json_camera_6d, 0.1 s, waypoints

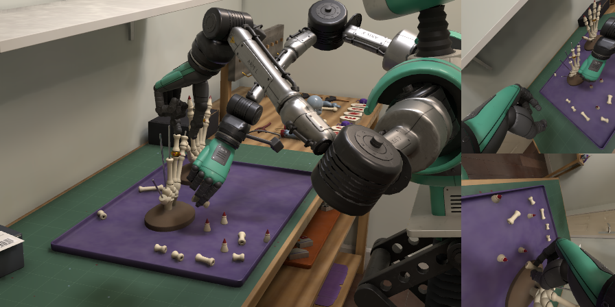R -67 101 1538, -47 71 52, -18 50 -85, 0, tips 16 36 124, 17 57 126, 7 45 63, -10 42 56, -22 42 51. L -80 -44 1225, -3 95 32, 77 22 -59, 10, tips 15 -29 125, 15 -65 126, 6 -43 74, -10 -41 66, -22 -39 60. Base. Camera 644, 3 -95 -31
{"right": {"position": [-0.067, 0.101, 1.538], "rotation": [0.863, 0.494, 0.106, -0.184, 0.502, -0.845], "gripper": 0.000, "thumb": [0.016, 0.036, 0.124], "index": [0.017, 0.057, 0.126], "middle": [0.007, 0.045, 0.063], "ring": [-0.010, 0.042, 0.056], "little": [-0.022, 0.042, 0.051]}, "left": {"position": [-0.080, -0.044, 1.225], "rotation": [0.632, -0.229, 0.740, 0.775, 0.218, -0.594], "gripper": 0.010, "thumb": [0.015, -0.029, 0.125], "index": [0.015, -0.065, 0.126], "middle": [0.006, -0.043, 0.074], "ring": [-0.010, -0.041, 0.066], "little": [-0.022, -0.039, 0.060]}, "base": [0.000, 0.000, 0.000]}

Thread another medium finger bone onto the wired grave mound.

{"right": {"position": [-0.092, 0.080, 1.513], "rotation": [0.745, 0.595, 0.300, -0.142, 0.582, -0.801], "gripper": 0.000, "thumb": [0.016, 0.044, 0.122], "index": [0.017, 0.050, 0.123], "middle": [0.007, 0.045, 0.063], "ring": [-0.011, 0.042, 0.056], "little": [-0.021, 0.041, 0.051]}, "left": {"position": [-0.081, -0.043, 1.226], "rotation": [0.632, -0.229, 0.740, 0.775, 0.217, -0.594], "gripper": 0.010, "thumb": [0.015, -0.029, 0.125], "index": [0.015, -0.065, 0.126], "middle": [0.006, -0.043, 0.074], "ring": [-0.010, -0.040, 0.066], "little": [-0.021, -0.039, 0.060]}, "base": [0.001, -0.001, -0.001]}
